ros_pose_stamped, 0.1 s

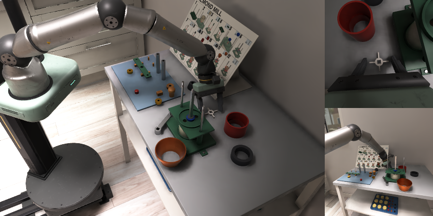R 718 194 16, 30 -34 -89, -76 -65 0, 70. Camera 821 -591 806, -26 66 -71, 93 36 -1
pose: {position: {x: 0.7183, y: 0.1937, z: 0.0161}, orientation: {x: 0.885, y: -0.404, z: 0.212, w: 0.098}}
gripper: {position: 0.0697}

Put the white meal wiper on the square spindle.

pose: {position: {x: 0.7181, y: 0.1937, z: 0.0162}, orientation: {x: 0.884, y: -0.405, z: 0.215, w: 0.095}}
gripper: {position: 0.0297}
